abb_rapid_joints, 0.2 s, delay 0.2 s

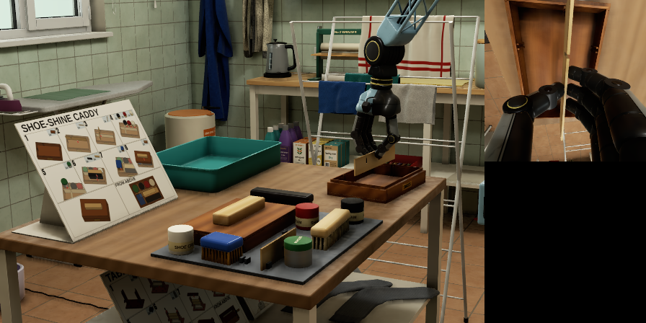R joints 40 31 12 109 -7 36 -22, 614 -323 968, 8 -1 -100, 100 -5 8, 0, tips 0 -12 175, 30 9 177, 0 9 177, -30 9 178. Torso joints 517. Base. Camera -200 1604 1408, 53 -82 -22, -84 -54 -2
MoveAbsJ [40.2,30.7,11.5,109.3,-6.7,36.4,-22.3], vmax, fine, tool0;
g_MoveTo 0.0;
Set_thumb [0.0,-11.8,175.0];
Set_index [30.3,9.5,177.3];
Set_middle [0.0,9.2,177.2];
Set_ring [-30.3,8.7,177.6];
Set_torso [517.3];
Set_base [0.0,0.0,0.0];

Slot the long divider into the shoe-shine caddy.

MoveAbsJ [43.1,31.8,13.9,109.8,-4.3,34.2,-25.7], vmax, fine, tool0;
g_MoveTo 0.1;
Set_thumb [0.0,16.0,159.2];
Set_index [30.3,-4.9,170.9];
Set_middle [0.0,-5.0,170.9];
Set_ring [-30.3,-7.4,170.3];
Set_base [-0.1,0.0,0.0];
